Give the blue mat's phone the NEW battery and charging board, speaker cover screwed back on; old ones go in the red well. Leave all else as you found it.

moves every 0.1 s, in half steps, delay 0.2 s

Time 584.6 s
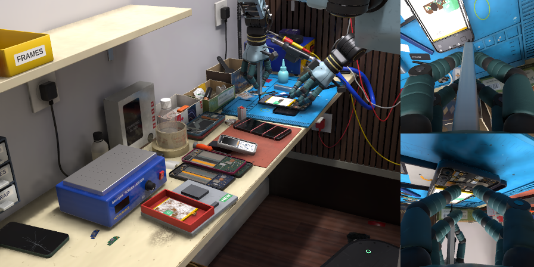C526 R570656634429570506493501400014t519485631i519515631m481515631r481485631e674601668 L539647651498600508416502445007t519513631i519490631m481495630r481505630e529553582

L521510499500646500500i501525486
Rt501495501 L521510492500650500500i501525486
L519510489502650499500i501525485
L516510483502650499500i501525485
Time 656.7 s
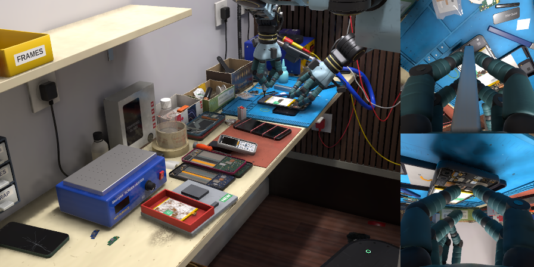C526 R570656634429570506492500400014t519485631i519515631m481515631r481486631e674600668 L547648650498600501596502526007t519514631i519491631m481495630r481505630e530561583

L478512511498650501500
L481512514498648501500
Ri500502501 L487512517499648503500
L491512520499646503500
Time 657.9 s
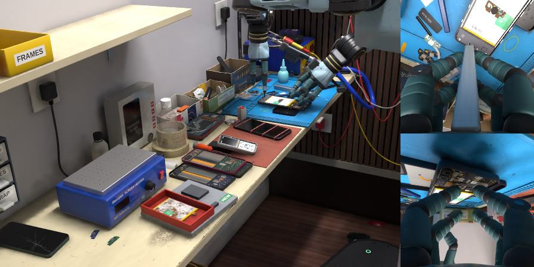C526 R570656634429570505492500400014t519485631i519515631m481515631r481486631e674600668 L542647655501600502494502400007t519514631i519491631m481495630r481505630e530565583

Rt501499501 L508496479500358500500
L512498481500350500500
L516500483500346500500t499484493i499525486
L518500487500346500500
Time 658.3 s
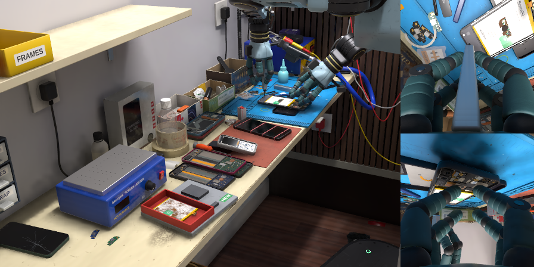C526 R570656634429570505492500400014t519485631i519515631m481515631r481486631e674601668 L542647653499600502551502414007t519514631i519491631m481495630r481505630e529562582

L521498492500346500500
Ri500502501 L523498495500348500500e512490512
L523500503500348500500e518494517
L521500508500346500500e519494516
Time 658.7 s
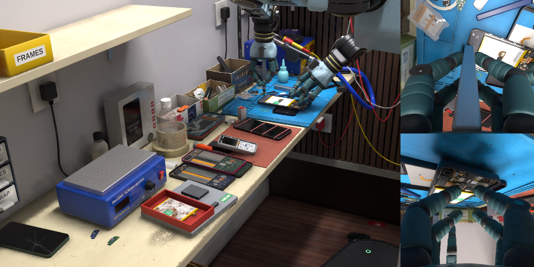C526 R570656634429570505492500400014t519485631i519515631m481515631r481486631e674601668 L545647650498600501599503485007t518514631i519490631m481495630r481505630e529560582

L518500510500346500500e520496518
L516500514502346499500
Ri500501501 L512500516502348499500
L509502518500348500500
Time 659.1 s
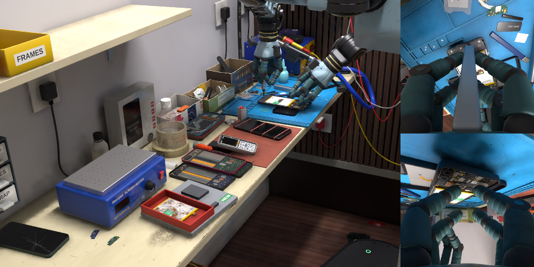C526 R570656634429570506492500400014t519485631i519515631m481515631r481486631e674601668 L549647651498600499575503566007t518514631i519490631m481495630r481505630e532559585

L505502520500346500500
L501500521500346500500
L495500519501346502500
L490498518501348502500
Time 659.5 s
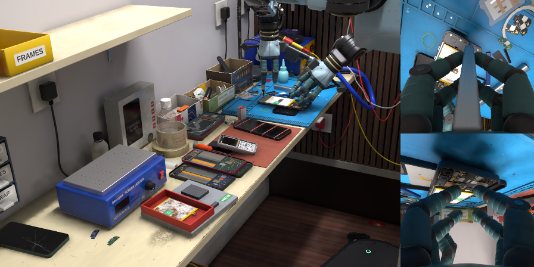C526 R570656634429570506492500400014t519485631i519515631m481515631r481486631e674601668 L551647654500600498497502600007t518514631i519490631m481495630r481505630e535560588

L484500517500348500500
L479500512502348499500
L479500508502346499500e505488504
L476498503502346499500e499486503
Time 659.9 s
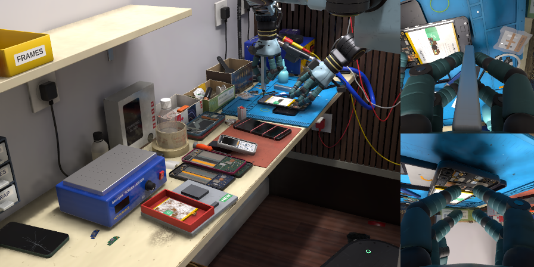C526 R570656634429570506492500400014t519485631i519515631m481515631r481486631e674601668 L550647657501600498421502561007t518514631i519490631m481495630r481505630e537560589

L476498498500346500500t501483493i499525486
L479498492500356500500
Rt501498500 L483502492500396500500i499525486
L491508494t500484493i499525486
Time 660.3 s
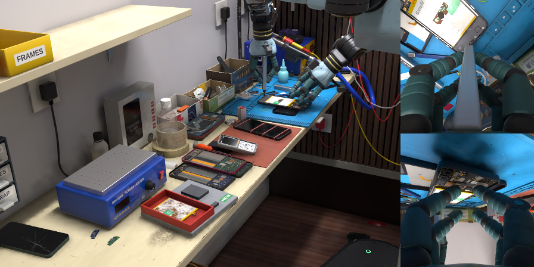C526 R570656634429570505492500400014t519485631i519515631m481515631r481486631e674601668 L546647659502600500403502478007t518514631i519490631m481495630r481505630e537558590

L496514498499478498500
L500516500
hold
hold
